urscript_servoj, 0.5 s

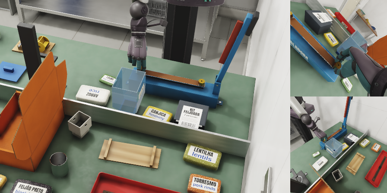R joints 55 47 30 101 15 5 -53, 551 -221 923, 1 1 -100, 100 -1 1, 19, tips 13 29 124, 24 61 125, 6 64 125, -10 42 56, -22 42 51. Torso joints 741. Base. Camera 1840 -242 2055, -70 2 -71, 0 100 4
servoj([0.9573, 0.8219, 0.5193, 1.7690, 0.2618, 0.0936, -0.9283])
rq_move(205)
set_thumb([0.013, 0.029, 0.124])
set_index([0.024, 0.061, 0.125])
set_middle([0.006, 0.064, 0.125])
set_ring([-0.010, 0.042, 0.056])
set_little([-0.022, 0.042, 0.051])
set_torso([0.741])
set_base([0.000, 0.000, 0.0000])

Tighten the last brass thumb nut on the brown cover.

servoj([0.2717, 0.7148, -0.1610, 1.8525, 0.9018, -0.0893, -0.6349])
rq_move(245)
set_thumb([0.018, 0.047, 0.119])
set_index([0.022, 0.053, 0.122])
set_middle([0.006, 0.054, 0.121])
set_ring([-0.011, 0.044, 0.055])
set_little([-0.021, 0.041, 0.051])
set_base([0.000, 0.000, -0.0002])
